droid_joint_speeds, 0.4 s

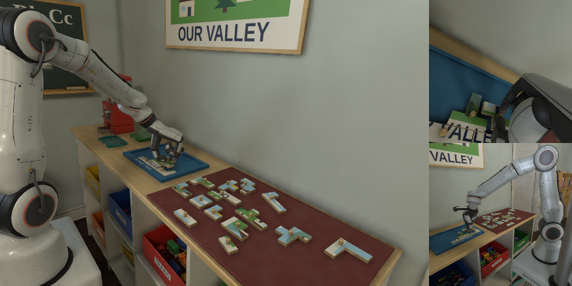R joints -32 6 117 -57 45 67, 570 217 39, 0 -1 -100, 96 -26 0, 0, tips 24 53 154, 26 81 156, 9 64 89, -14 61 79, -31 59 72. Torso joints 355. Base. Camera 50 -639 479, 63 70 -33, 75 -65 5

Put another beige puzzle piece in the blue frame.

[0.00, 0.04, 0.02, -0.04, -0.05, 0.08, 1.00, 0.000, 0.000, 0.000, 0.000, 0.000, 0.000, 0.000, 0.000, 0.000, 0.000, 0.000, 0.000, 0.000, 0.000, 0.000, 0.000, 0.000, 0.000, 0.000]
